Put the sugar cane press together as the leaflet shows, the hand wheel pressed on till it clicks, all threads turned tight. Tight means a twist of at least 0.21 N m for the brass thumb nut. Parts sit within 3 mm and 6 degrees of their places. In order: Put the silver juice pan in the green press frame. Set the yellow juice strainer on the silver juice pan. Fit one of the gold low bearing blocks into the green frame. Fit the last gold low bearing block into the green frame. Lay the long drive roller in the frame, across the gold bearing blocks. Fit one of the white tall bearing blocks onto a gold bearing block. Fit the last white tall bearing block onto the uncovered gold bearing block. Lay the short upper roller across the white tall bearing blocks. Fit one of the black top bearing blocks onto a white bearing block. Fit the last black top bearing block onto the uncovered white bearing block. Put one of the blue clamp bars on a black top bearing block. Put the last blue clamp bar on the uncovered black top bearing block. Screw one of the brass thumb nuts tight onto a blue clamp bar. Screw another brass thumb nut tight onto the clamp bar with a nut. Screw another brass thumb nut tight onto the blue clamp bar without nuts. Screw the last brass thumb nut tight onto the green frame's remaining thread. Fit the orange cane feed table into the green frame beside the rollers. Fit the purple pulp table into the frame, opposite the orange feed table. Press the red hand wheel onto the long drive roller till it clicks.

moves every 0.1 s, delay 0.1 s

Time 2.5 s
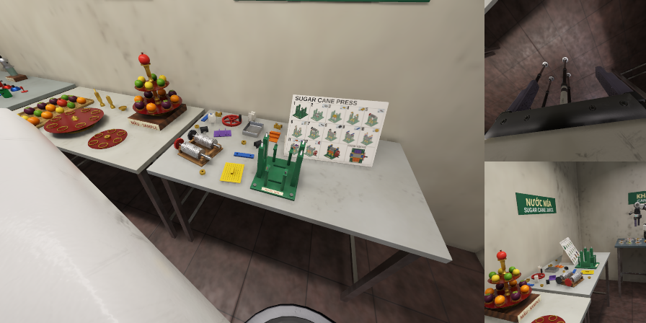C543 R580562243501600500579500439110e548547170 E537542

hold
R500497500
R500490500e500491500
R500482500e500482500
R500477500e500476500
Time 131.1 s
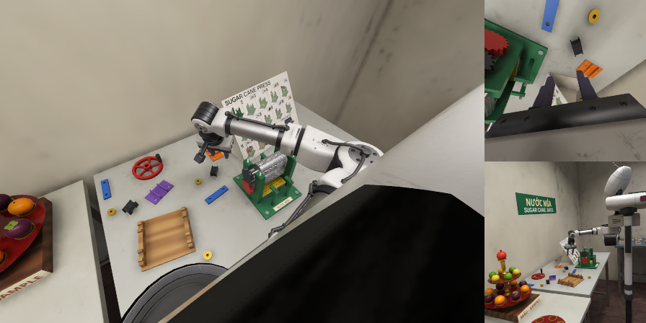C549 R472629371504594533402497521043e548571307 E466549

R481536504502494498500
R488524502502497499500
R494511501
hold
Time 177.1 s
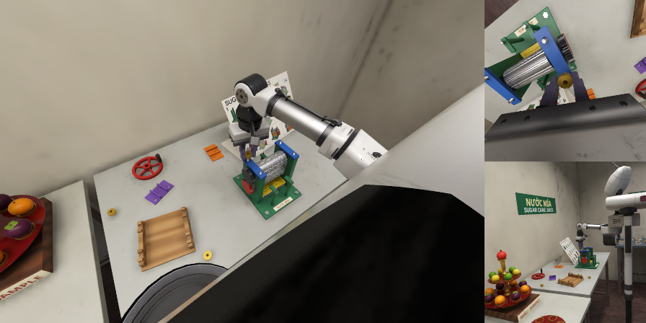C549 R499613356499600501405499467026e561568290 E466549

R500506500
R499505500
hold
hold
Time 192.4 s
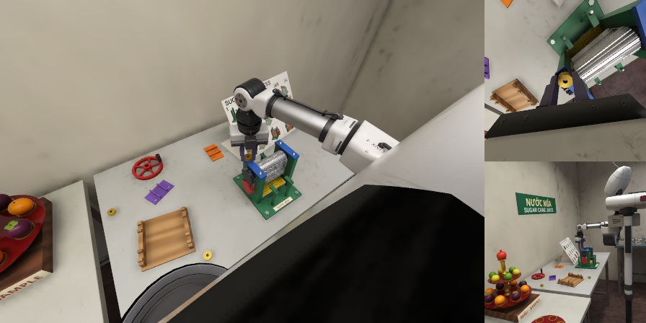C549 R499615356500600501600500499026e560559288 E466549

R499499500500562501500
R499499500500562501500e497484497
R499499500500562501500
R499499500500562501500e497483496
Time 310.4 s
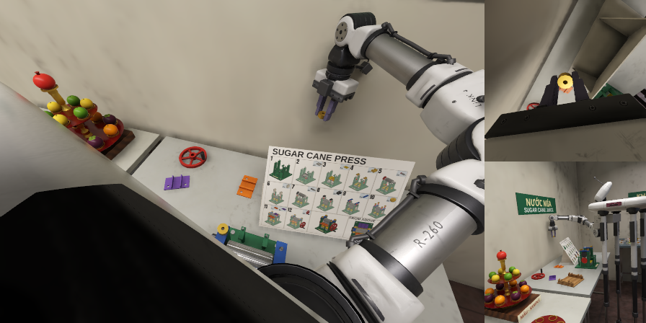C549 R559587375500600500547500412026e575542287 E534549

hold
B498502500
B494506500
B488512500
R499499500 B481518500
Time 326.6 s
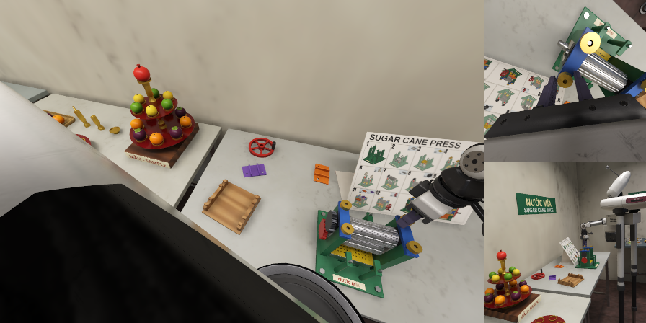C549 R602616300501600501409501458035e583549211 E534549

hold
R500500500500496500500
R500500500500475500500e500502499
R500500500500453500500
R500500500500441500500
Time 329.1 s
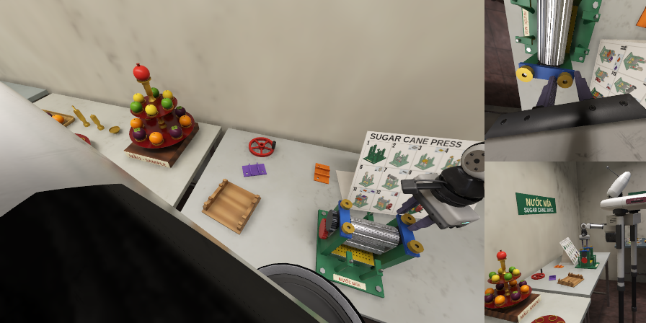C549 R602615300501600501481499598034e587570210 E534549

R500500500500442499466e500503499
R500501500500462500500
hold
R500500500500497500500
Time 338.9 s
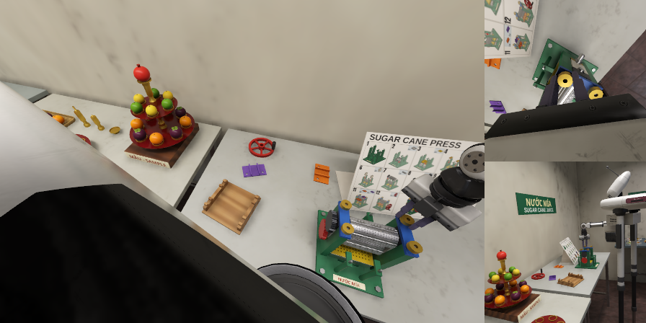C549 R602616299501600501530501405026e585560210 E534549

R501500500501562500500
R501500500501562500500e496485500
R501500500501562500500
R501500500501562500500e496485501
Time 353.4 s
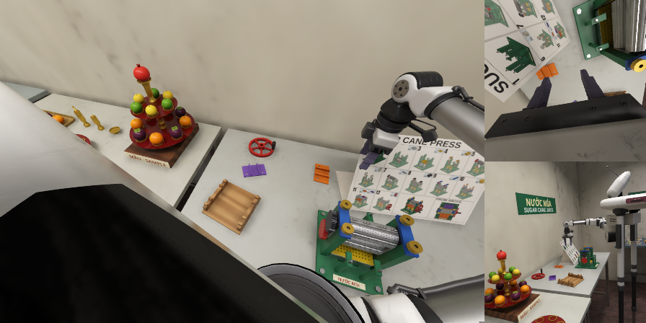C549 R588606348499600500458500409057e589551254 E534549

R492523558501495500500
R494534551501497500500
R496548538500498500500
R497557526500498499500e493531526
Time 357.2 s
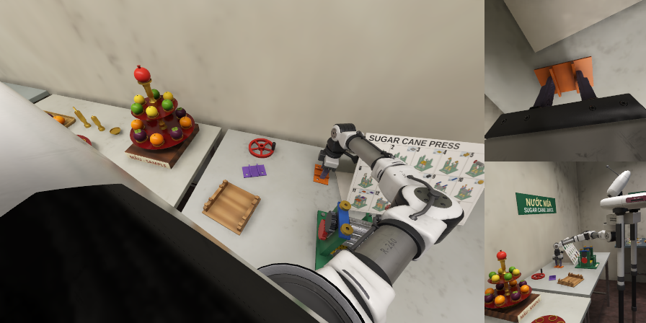C549 R585663376500600500465500406041e581584289 E534549

R499457481500494500500
R498450468500490501500e518468465
R498447458500485501500e518465456
R497449453500481501500e516467452
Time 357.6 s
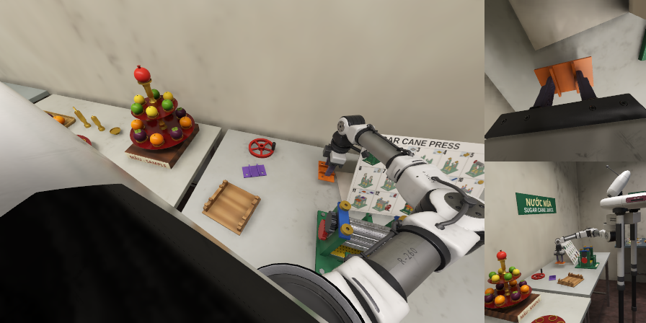C549 R584649369500600500473500404041e586576280 E534549

R496454449499476501500e513474448
R496454448499473501500e509472449
R495457445499471501500
R496458444500469501500
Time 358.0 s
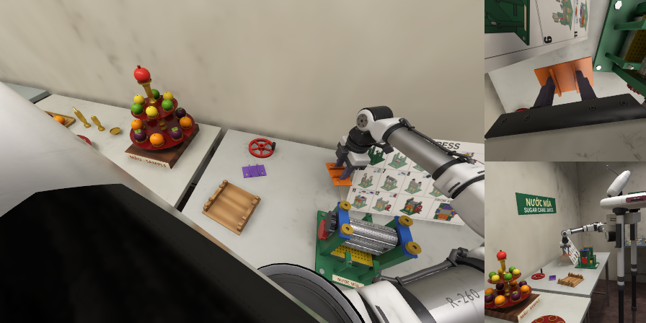C549 R583629349500600501504501400041e591563259 E534549

R496460444500466501500
R496463443499465501500e496486443
R495470439499463500500e493492441
R495478435500462501500e489499437
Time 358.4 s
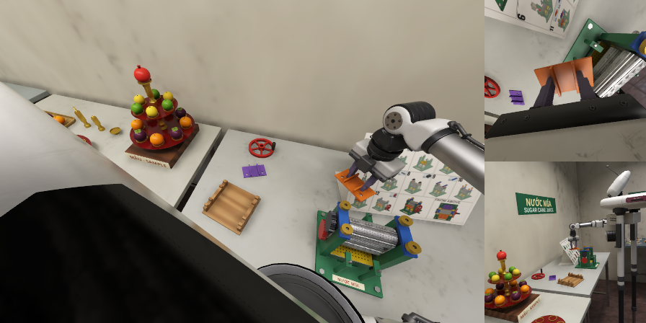C549 R580613327500600501548501412041e591556236 E534549

R494489433500463501500
R494498432499466501500
R494508434499470501500
R495519439500476501500e473524440
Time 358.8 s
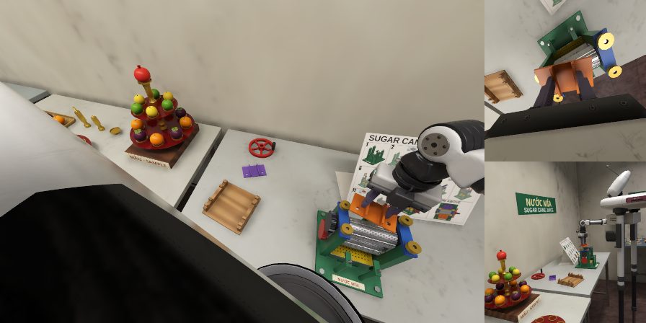C549 R578607300500600501585500447041e585558210 E534549

R497537458500485501500
R498550478500492500500
R499546494499497500500
R499532499
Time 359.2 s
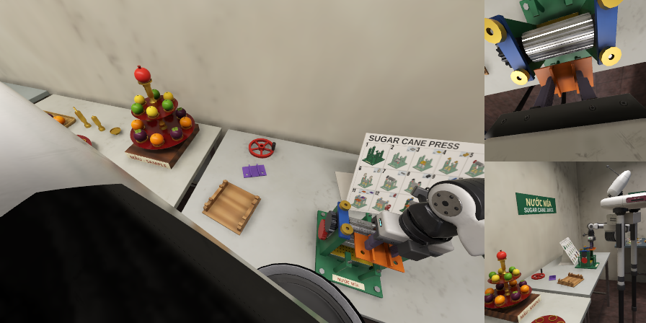C549 R576621282500600501595500468041e577570192 E534549

R499515500
R500505500
hold
R500500500
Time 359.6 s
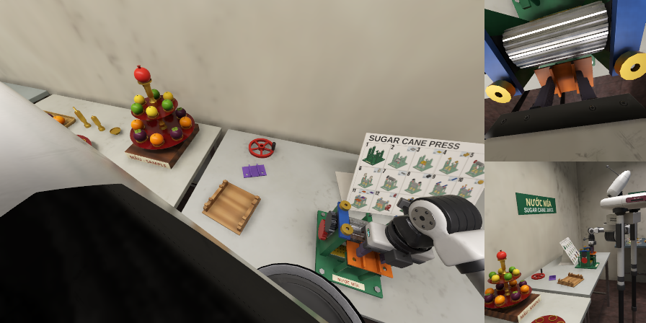C549 R576629282500600500595500469041e577575191 E534549

hold
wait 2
R501506500501500499500
R501512500
R500514500501500499500e498503497
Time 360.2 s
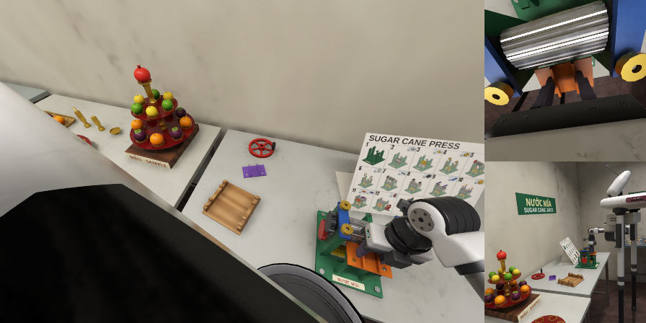C549 R576631281501600501595500469041e577575191 E534549

R500511500
R500509499
R500508500
R500506500
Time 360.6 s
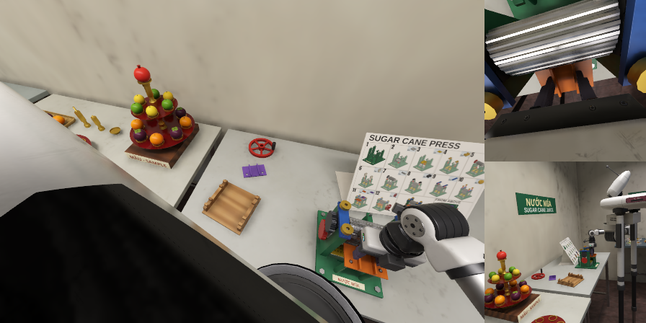C549 R576635281501600501595499469041e576577190 E534549

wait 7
R500501500500500500510
hold
hold
hold
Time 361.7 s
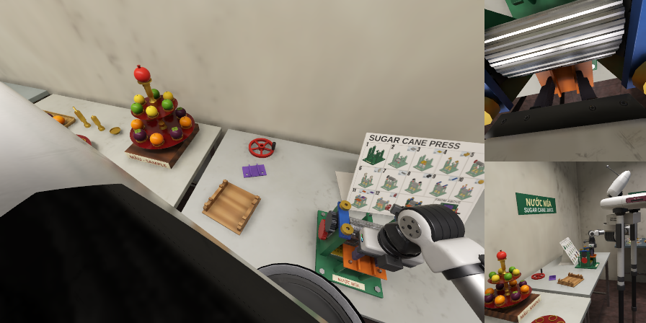C549 R576636282502600501595499469041e576577190 E534549

hold
hold
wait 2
Re500494499
Re500479500
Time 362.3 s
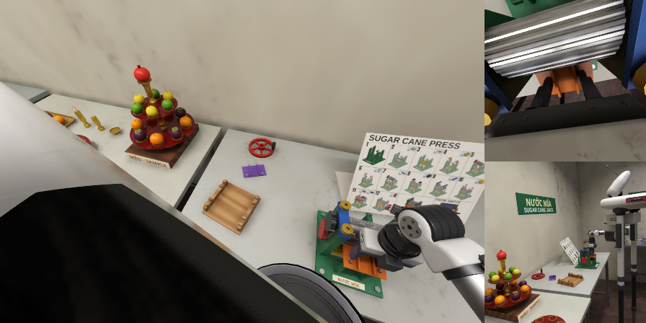C549 R576636282502600501595499469051e576577190 E534549

Re500468501
Re500467504
R500500500e499469503
Re499481502
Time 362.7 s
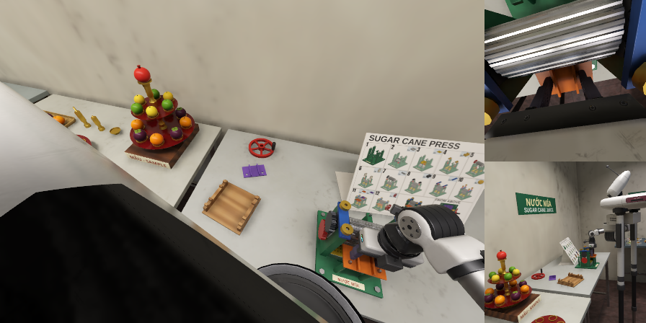C549 R576637282502600501595499469051e576567191 E534549

hold
hold
R500488500
R500473501
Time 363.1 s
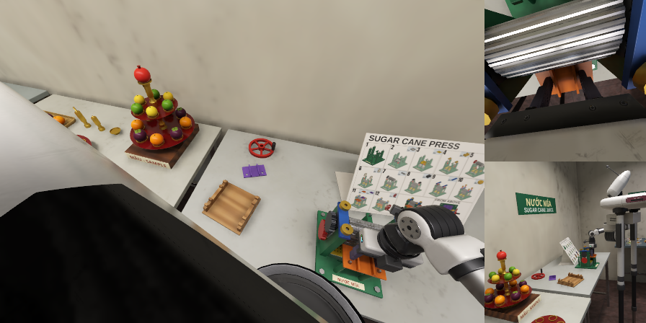C549 R576637281502600501595499469051e576563192 E534549

R498455504500498500500
R494445511500494500507e498473505
R485448524501484500500e507478519
R477458538502474500500e517486533
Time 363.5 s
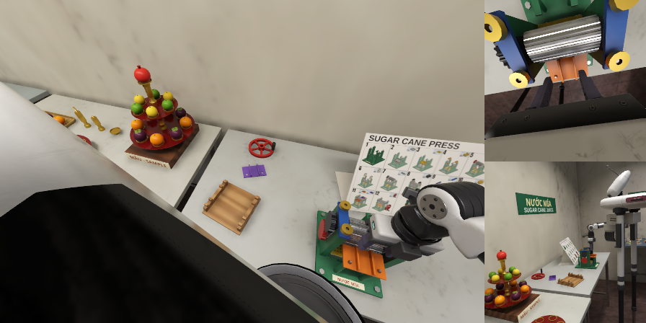C549 R575618285502600502597499474051e575555192 E534549

R470475549504462500500e524496546
R466489554504453499500e527503555
R464502554505447498500e526512558
R465508552506446497500e522517557
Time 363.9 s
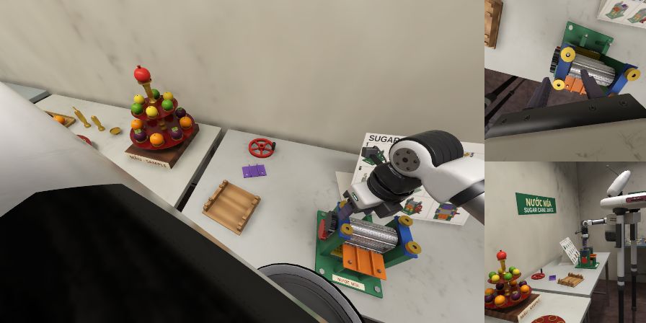C549 R562609304501600507595497530058e583552209 E534549

R468513549506445496500e518520555
R469517547506445494500e514521554
R469520545507444493500e509519551
R469523544507445492500e505518550
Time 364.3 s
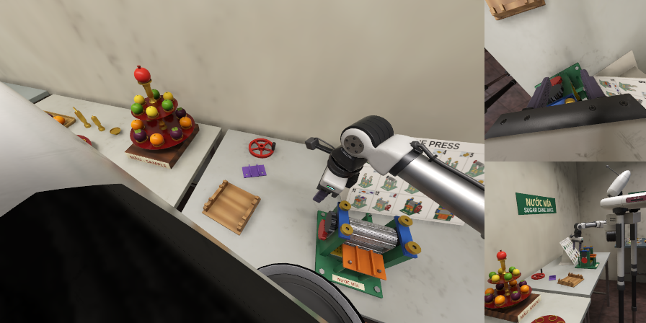C549 R549615324499599515547487588058e591559233 E534549

R469524544507445491500e501517551
R469525544507445490500e498516550
R469525544508445489500e494513549
R469526545508446488500e492512548
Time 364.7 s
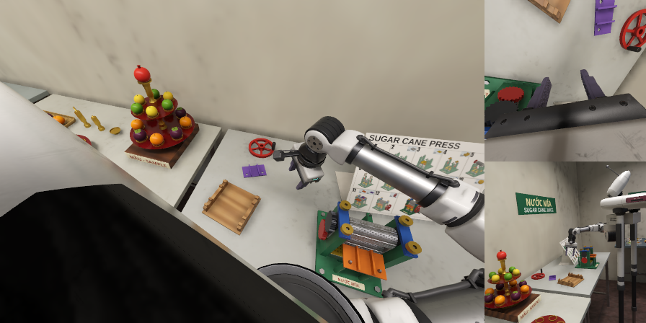C549 R537624342498597523470478593058e592566254 E534549

R467527546508447486500e487511552
R466528547508448486500e484509551
R465528548508451486500
R465528547507455486500
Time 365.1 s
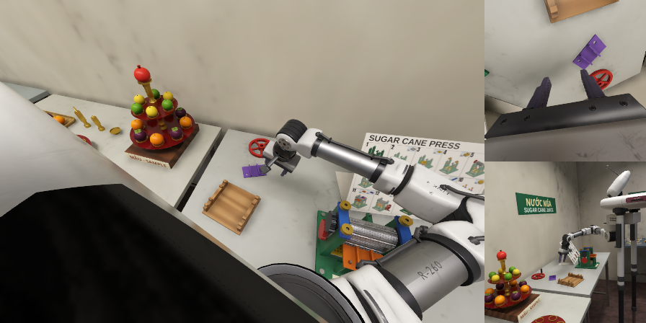C549 R523635361496595530412482544058e588571275 E534549

R467526544506462487500
R471523539505470490500
R479517530504480493500e481505528
R487511519503488496500e487503518
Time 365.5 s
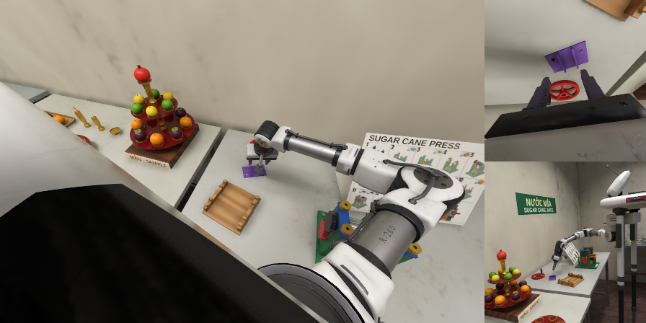C549 R510645378495593535400497495058e578575294 E534549

R495505510e494501508
Re498501502
hold
hold
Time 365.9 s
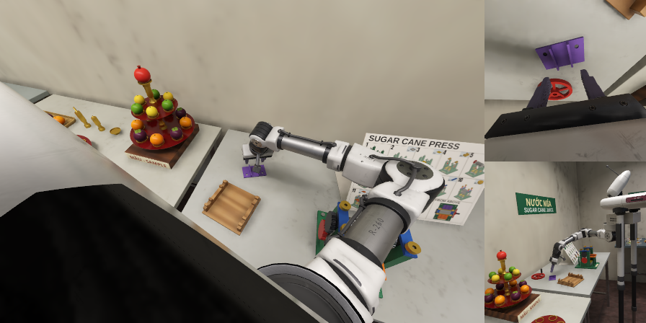C549 R507648382495593537401500488058e574576299 E534549

hold
R500500500
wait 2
R500512500
R500523500501499499500
R500531500
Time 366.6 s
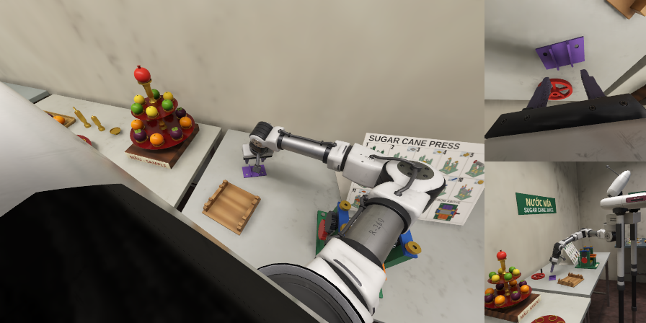C549 R508649382495593537401500488058e574576299 E534549

R500530500
R500524500
R499517500
R500509500
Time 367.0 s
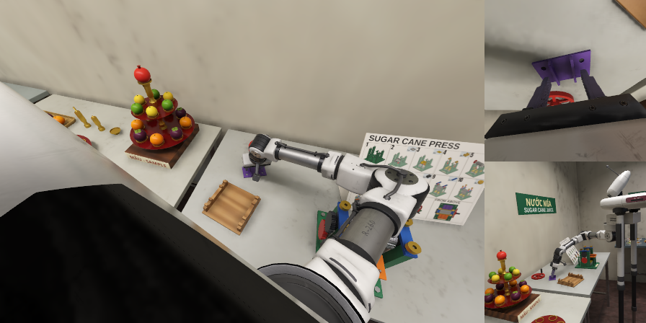C549 R508660382496593537401500487058e573583300 E534549

R500504500
hold
R500500500500500500460
R500500500500500500460
R500500500500500500460
hold
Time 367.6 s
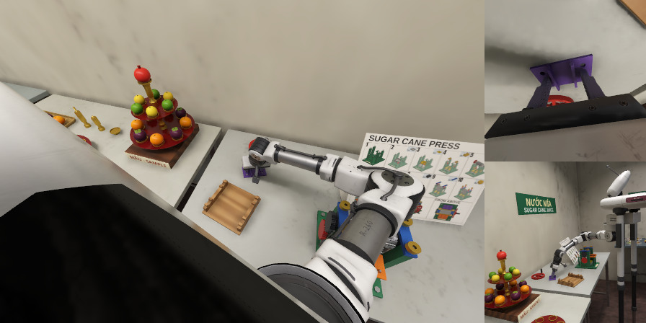C549 R508663382496593538401500487058e573585300 E534549

hold
R500500500500500500460
R500500500500500500490
R500500500500500500490
R500500500500500500490
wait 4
R502489498500502500500
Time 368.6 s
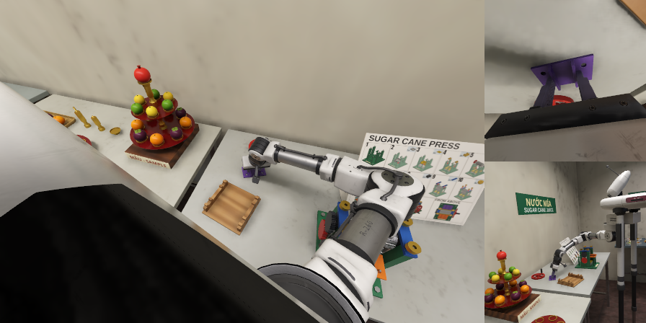C549 R508663382496593538401500488041e573585300 E534549

R507477495500505500500e506485494
R520466486500515500500e513477486
R533462476500527500500e518475478
R542462469500538500500e519479473
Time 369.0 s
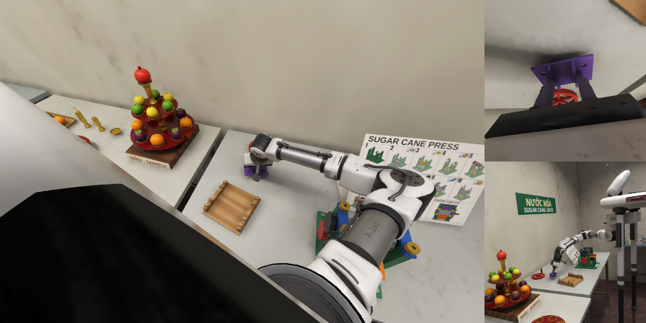C549 R511655380499593538400500497041e576580297 E534549

R546461467500546500500e514477477
R546466465499551499500e511480480
R545466465499554499500e507481485
R542468465499555499500e506484486
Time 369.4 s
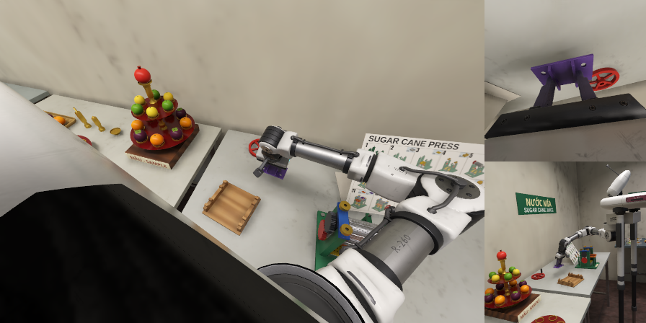C549 R529640367520593532416500554041e582571287 E534549

R540467466500556499500e505486488
R538470466500556499500e504483487
R536470467500556499500e501470487
R535471467499556499500e498455483
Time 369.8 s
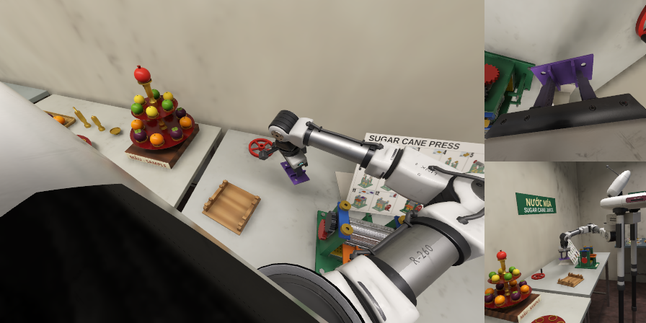C549 R545627352536593509477500597041e585564281 E534549

R534469467499556500500e498457479
R533469467500557500500e502472475
R533471467500556499500e505484472
R533474467499555499500e506488469
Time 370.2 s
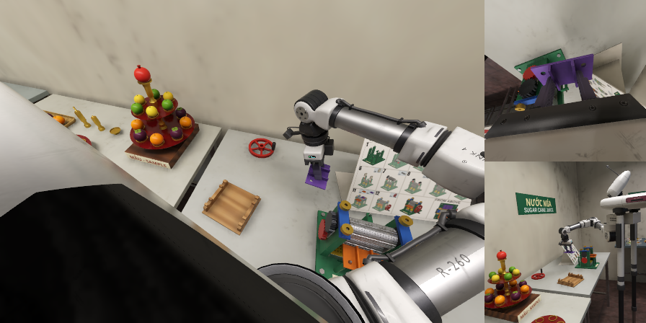C549 R558615339531593480553500585041e585549273 E534549

R534477466499555500500e506489464
R537485464500555500500e506492460
R539496463500553499500e507499457
R539513465499546499500e507506459
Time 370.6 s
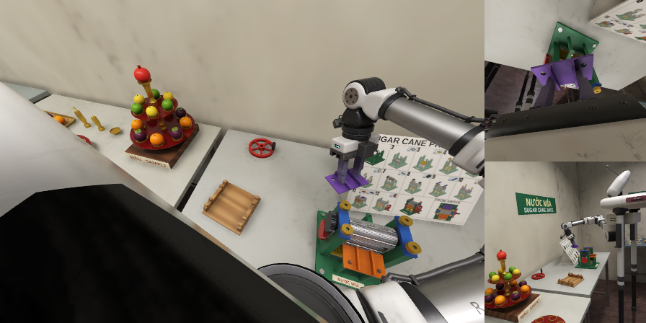C549 R572606325508593464597501523041e587545258 E534549

R535527469499537499500e507513465
R522543480500522500500e507519479
R510550490500509500500
R502544497
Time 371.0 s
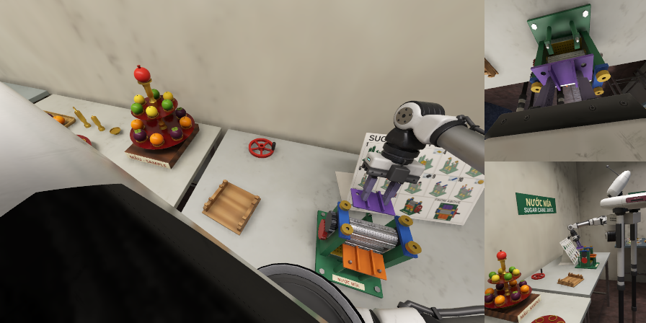C549 R586616312488593464595501470041e590550244 E534549

R500529500500500499500
R500514501
hold
hold
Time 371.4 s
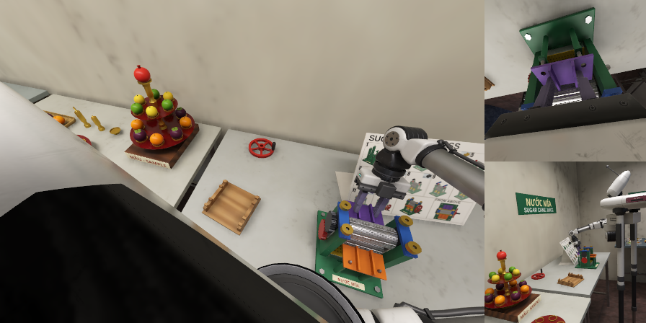C549 R586629312488593464595500468041e591557244 E534549

hold
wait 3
R499505500502500501500
R498511501503500501500
R499513501
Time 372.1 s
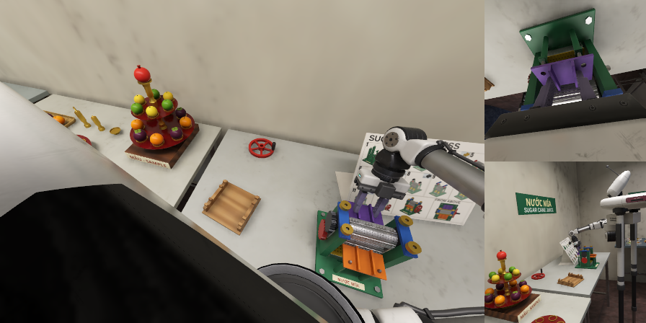C549 R586630312488593465595500469041e592557244 E534549

R500511500501500500500
R500509500e500501500
R499508500
R499505500
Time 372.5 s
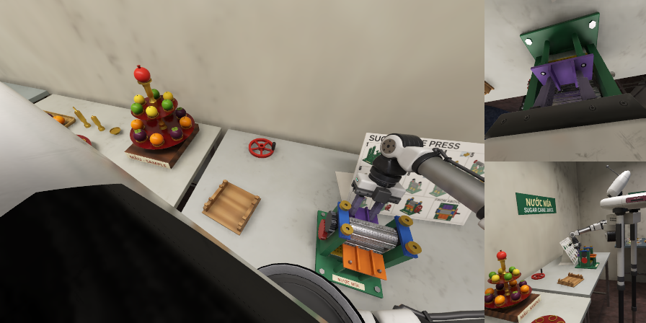C549 R586634312487594467595502468041e592560243 E534549

R500502500
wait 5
R500501500
R500501500500500500510
hold
hold
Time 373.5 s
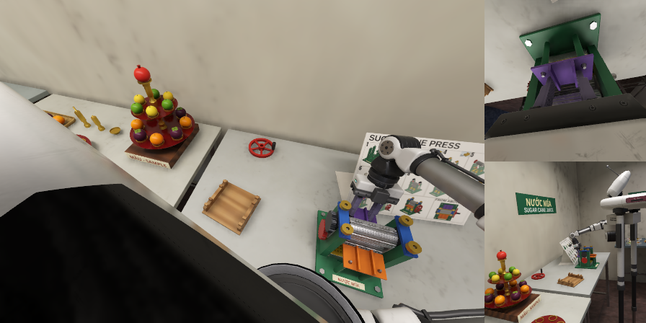C549 R586635312488594467595501468041e592560244 E534549

hold
hold
hold
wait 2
R499489502501499500500
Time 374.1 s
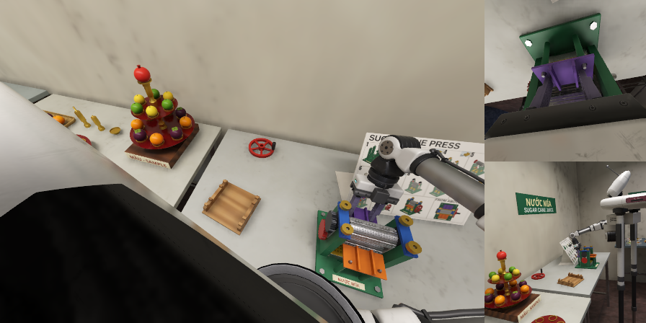C549 R586635312488594467595501468051e592560244 E534549

R496478507501497500500
R485477524503491500500
R473487542505484499500e497495535
R466499554507476498500e495499547
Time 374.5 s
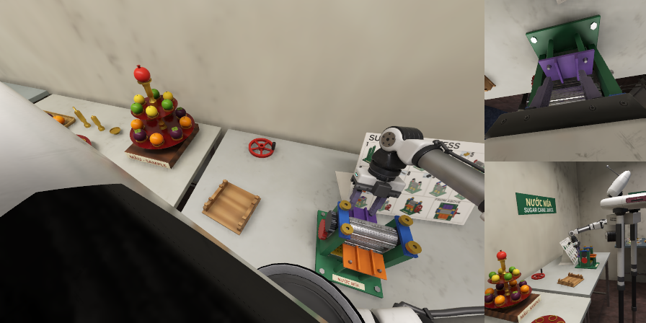C549 R584629316489594468596502474051e592557246 E534549

R464506557507472497500e493503550
R464511556507468497500e490507552
R465512557507465496500e486507553
R466513557505463494500e481507555
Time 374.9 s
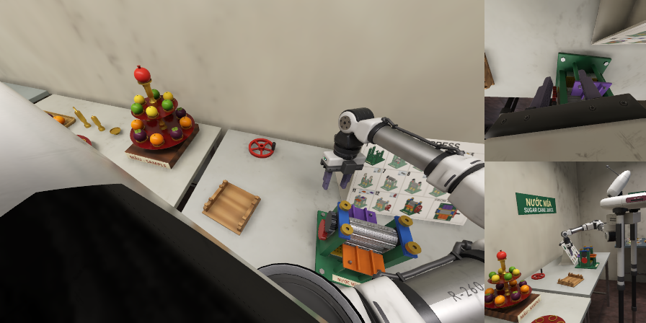C549 R569631338504597476599499511051e589559266 E534549

R466512557504461492500e476505556
R466512556502460491500e471504556
R467512556500460490500e466503555
R467512556497461488500e460504555
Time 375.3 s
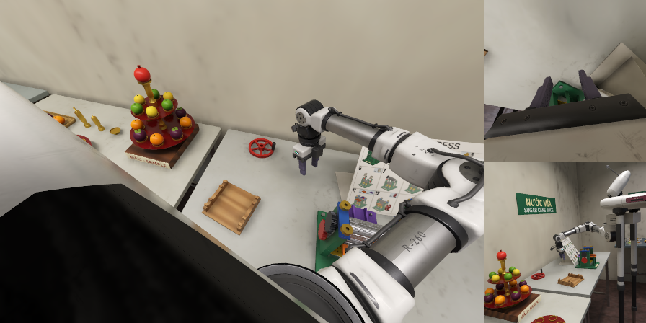C549 R556636362524596488578488561051e580561289 E534549

R466512557496462487500e455505553
R466511557494463486500e450506550
R466511557493465485500e446509546
R466510556492469485500e441513543
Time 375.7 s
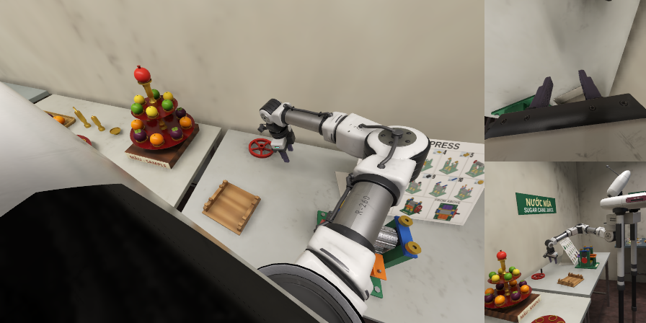C549 R542641385543590501533483593051e562563311 E534549

R466510556491472486500e437516538
R467510553492477487500e435519532
R470509548493481489500
R477507537495487492500
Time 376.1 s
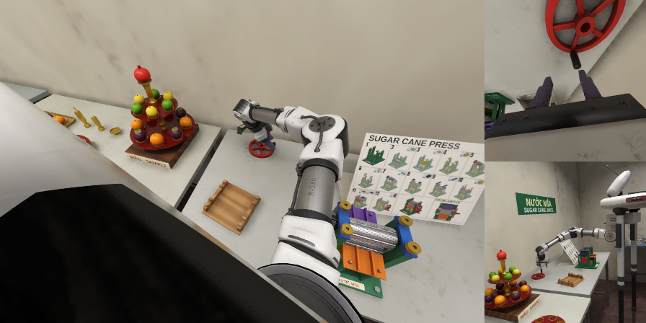C549 R528645407558581510492493599051e537569327 E534549

R485504525497492495500
R494502512
R499501504
hold
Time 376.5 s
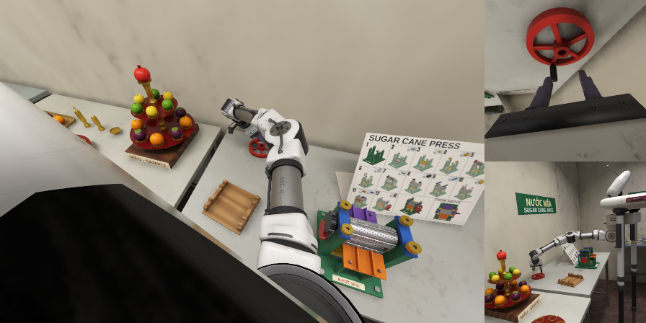C549 R520647419563577514478500598051e521576332 E534549

hold
hold
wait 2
R501511501500500500493
R501522501
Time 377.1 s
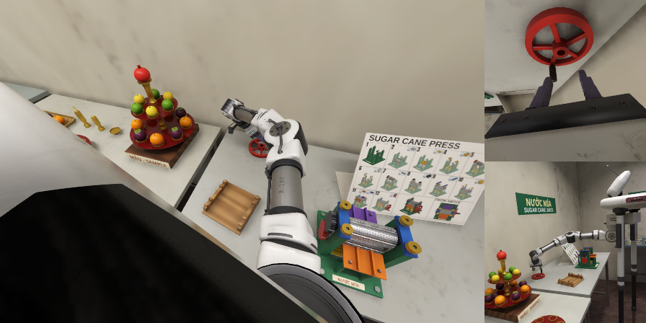C549 R521647419563577514479500598051e521576332 E534549

R500529501
R500527501
R499523500
R500517500
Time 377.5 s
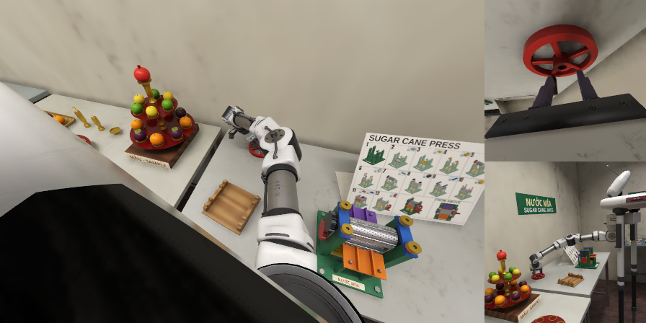C549 R521657419563577514479500598044e518583332 E534549

R500508500
R500503500
hold
R500500500500500500460
